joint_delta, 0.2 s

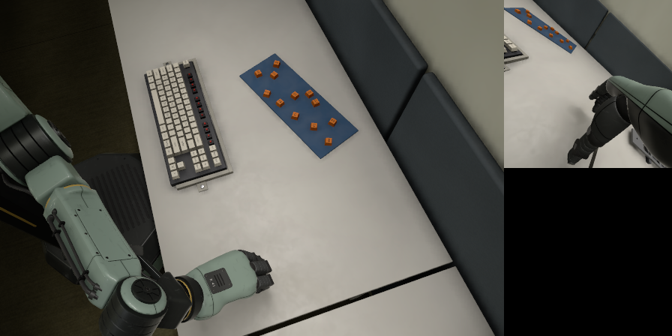R joints 77 46 56 36 -91 -73, 352 -622 888, 0 0 -100, 100 0 0, 101, tips 19 -13 148, 24 125 149, 5 89 142, -16 95 144. Torso joints 632. Camera 370 -762 1620, 16 41 -90, 89 -46 -5

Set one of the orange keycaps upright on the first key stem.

R500500499500500500482t500500500i496500499m503464450r503453442
